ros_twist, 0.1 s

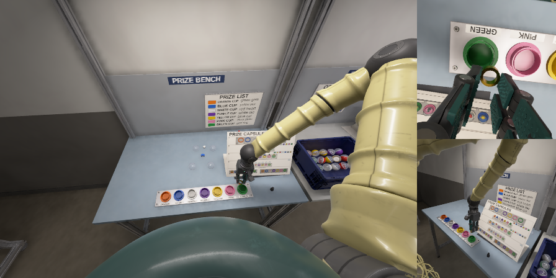R 493 -266 92, 0 0 -100, 24 97 0, 24. Base. Camera 130 -14 827, 69 -12 -71, -17 -99 0

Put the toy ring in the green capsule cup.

twist: {linear: {x: -0.054, y: -0.047, z: -0.049}, angular: {x: 0.00, y: 0.00, z: 0.00}}
gripper: {position: 0.021}
cmd_vel: {linear: {x: 0.000, y: 0.000}, angular: {z: 0.00}}
